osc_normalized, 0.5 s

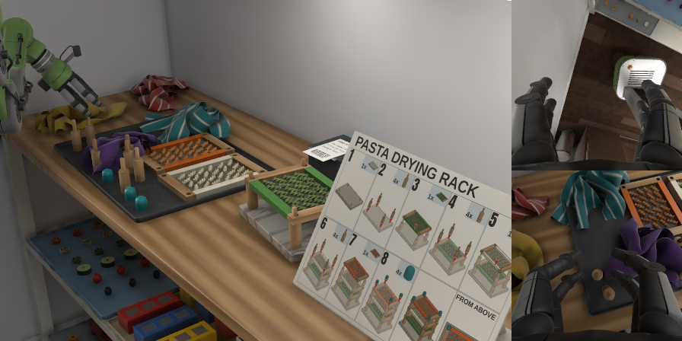R 617 118 119, 50 -37 -79, -59 -80 0, 42, tips 18 -29 146, 18 29 147, -18 29 147, -18 -29 147. L 246 438 68, 0 0 -100, 0 -100 0, 126, tips 18 74 147, 18 -74 147, -18 -74 147, -18 74 147. Base. Camera -744 -1438 803, 73 55 -41, 58 -81 -5

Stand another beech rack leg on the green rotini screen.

[0.000, -0.013, -0.037, 0.000, 0.000, 0.000, 0.34, 0.000, 0.000, 0.000, 0.000, 0.000, 0.000, 0.000, -0.007, -0.001, 0.000, 0.007, 0.001, 0.000, 0.000, 0.000, 0.000, 0.000, 0.000, -1.00, 0.000, 0.000, 0.000, 0.000, 0.000, 0.000, 0.000, 0.000, 0.000, 0.000, 0.000, 0.000, 0.000, 0.000, 0.000]
